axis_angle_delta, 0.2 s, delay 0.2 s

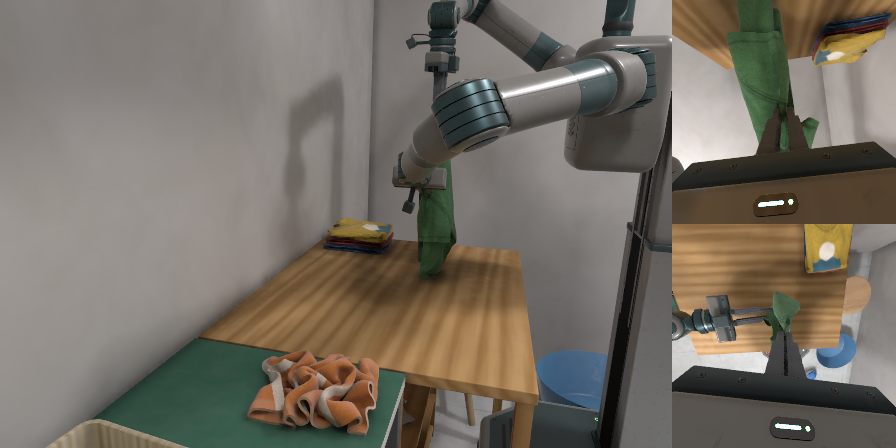R 463 -15 1206, -1 0 -100, -21 -98 0, 3. L 480 29 1017, -1 -94 -34, 100 -1 0, 12. Base. Camera 318 1413 1254, 28 -93 -24, -96 -29 1

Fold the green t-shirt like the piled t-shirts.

right position: 0.0 0.0 0.0; gripper: 0.4
left position: 0.1 0.0 0.0; rotation: -0.14 0.27 0.95 0.1; gripper: 1.4
base: 0.0 0.0 0.0
